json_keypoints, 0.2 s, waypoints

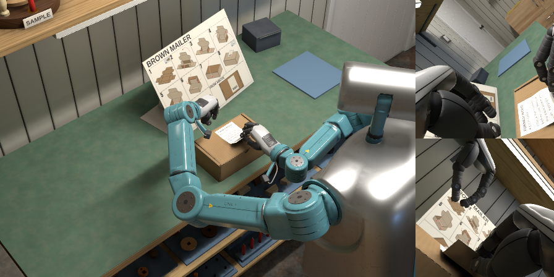R 549 -13 885, 82 -5 -58, 58 -4 82, 0, tips 16 40 123, 19 50 125, 5 52 124. L 630 58 948, 18 -32 -93, -29 88 -36, 8, tips 15 -35 124, 21 -58 125, 4 -58 125. Base. Camera -419 965 2197, 55 -47 -69, -65 -76 -1
{"right": {"points": [451.2, -7.1, 954.5, 543.3, -12.9, 877.2, 554.8, -13.6, 893.5], "thumb": [15.8, 40.3, 123.2], "index": [19.0, 50.0, 125.0], "middle": [4.8, 51.9, 124.1]}, "left": {"points": [608.0, 97.2, 1059.9, 625.6, 70.8, 943.3, 633.8, 46.1, 953.5], "thumb": [14.9, -35.4, 124.1], "index": [20.9, -58.2, 125.2], "middle": [3.9, -58.5, 125.4]}, "base": [0.0, 0.0, 0.000]}

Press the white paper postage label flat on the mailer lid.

{"right": {"points": [451.5, -8.0, 954.7, 543.7, -13.4, 877.5, 555.2, -14.0, 893.8], "thumb": [17.4, 55.1, 117.3], "index": [19.4, 38.0, 119.9], "middle": [4.9, 47.9, 122.1]}, "left": {"points": [611.0, 54.4, 1030.1, 628.5, 28.6, 913.3, 637.0, 3.7, 923.5], "thumb": [15.2, -35.2, 124.2], "index": [21.0, -58.2, 125.2], "middle": [3.9, -58.8, 125.2]}, "base": [0.4, -0.3, 0.000]}
